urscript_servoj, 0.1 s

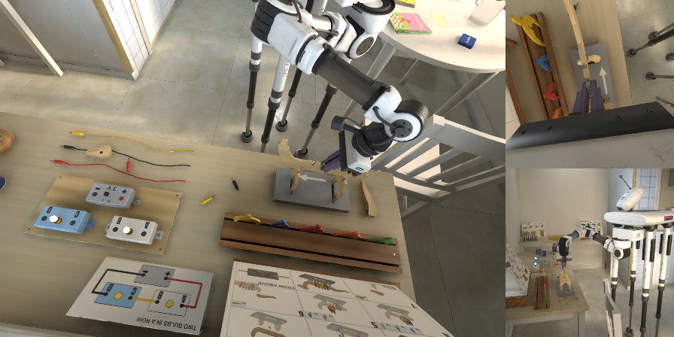R joints 87 109 -87 115 98 -102 -34, 587 -272 899, -18 -30 -94, -87 50 1, 5. Torso joints 529. Base. Camera 774 -615 1432, -41 25 -88, 38 92 8
servoj([1.5238, 1.9088, -1.5200, 1.9984, 1.7050, -1.7821, -0.5928])
rq_move(243)
set_torso([0.529])
set_base([0.000, 0.000, 0.0000])

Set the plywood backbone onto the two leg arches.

servoj([1.5261, 1.8973, -1.5275, 2.0105, 1.6898, -1.7707, -0.5817])
rq_move(254)
